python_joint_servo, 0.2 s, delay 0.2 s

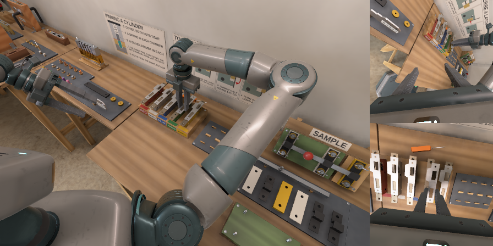R joints 123 51 -114 111 -70 85 95, 546 -292 947, 0 0 -100, -64 -77 0, 23. L joints 106 52 -84 122 -57 57 69, 484 69 1043, 1 -70 -71, 0 -71 70, 88. Torso joints 560. Base. Camera -21 -252 1537, 62 -5 -78, -9 -100 -1
right.servo_j([2.142, 0.882, -1.981, 1.939, -1.229, 1.488, 1.663])
right.gripper.move(0.023)
left.servo_j([1.856, 0.903, -1.472, 2.128, -1.003, 1.001, 1.213])
left.gripper.move(0.088)
torso.move(0.560)
base.move(0.000, 0.000, 0.000)

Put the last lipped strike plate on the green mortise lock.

right.servo_j([2.116, 0.853, -1.981, 1.926, -1.249, 1.462, 1.678])
right.gripper.move(0.019)
